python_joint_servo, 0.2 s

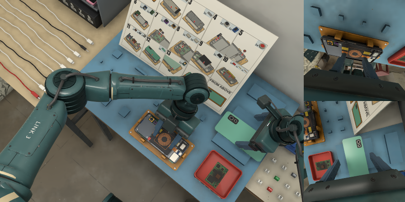R joints 74 17 -75 57 -92 78 -54, 592 -58 75, 1 34 -94, 100 0 0, 90. L joints 72 24 -85 74 99 -103 51, 428 120 48, -51 0 -86, -1 -100 0, 50. Torso joints 376. Base. Camera 260 39 861, 27 21 -94, 63 -78 1
right.servo_j([1.300, 0.291, -1.310, 0.990, -1.610, 1.359, -0.935])
right.gripper.move(0.090)
left.servo_j([1.265, 0.420, -1.479, 1.300, 1.722, -1.800, 0.896])
left.gripper.move(0.050)
torso.move(0.376)
base.move(0.000, 0.000, 0.000)

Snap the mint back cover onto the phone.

left.servo_j([1.264, 0.419, -1.480, 1.297, 1.721, -1.800, 0.894])
left.gripper.move(0.024)
